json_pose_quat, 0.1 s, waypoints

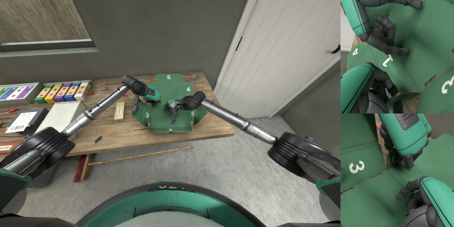R 481 14 17, -15 27 -95, 87 50 0, 51, tips 16 0 125, 16 89 126, 6 44 74, -10 40 66, -21 39 60. L 567 116 37, 42 24 -87, -14 97 20, 0, tips 18 -37 106, 19 -52 108, 6 -44 70, -10 -40 62, -21 -40 56. Base. Head 1 50. Camera 94 1 533, 61 1 -79, 2 -100 0
{"right": {"position": [0.481, 0.014, 0.017], "rotation": [0.136, -0.495, -0.855, -0.079], "gripper": 0.051, "thumb": [0.016, 0.000, 0.125], "index": [0.016, 0.089, 0.126], "middle": [0.006, 0.044, 0.074], "ring": [-0.010, 0.040, 0.066], "little": [-0.021, 0.039, 0.060]}, "left": {"position": [0.567, 0.116, 0.037], "rotation": [0.223, -0.043, 0.967, 0.115], "gripper": 0.000, "thumb": [0.018, -0.037, 0.106], "index": [0.019, -0.052, 0.108], "middle": [0.006, -0.044, 0.070], "ring": [-0.010, -0.040, 0.062], "little": [-0.021, -0.040, 0.056]}, "base": [0.000, 0.000, 0.000], "head": [0.016, 0.866]}

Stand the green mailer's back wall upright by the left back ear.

{"right": {"position": [0.478, 0.011, -0.004], "rotation": [0.133, -0.503, -0.851, -0.074], "gripper": 0.036, "thumb": [0.015, 0.011, 0.125], "index": [0.014, 0.087, 0.126], "middle": [0.006, 0.044, 0.073]}, "left": {"position": [0.548, 0.115, 0.038], "rotation": [0.204, -0.042, 0.971, 0.117], "thumb": [0.020, -0.056, 0.094], "index": [0.023, -0.034, 0.094], "middle": [0.006, -0.044, 0.067], "ring": [-0.010, -0.040, 0.060], "little": [-0.020, -0.039, 0.055]}, "head": [0.029, 0.852]}
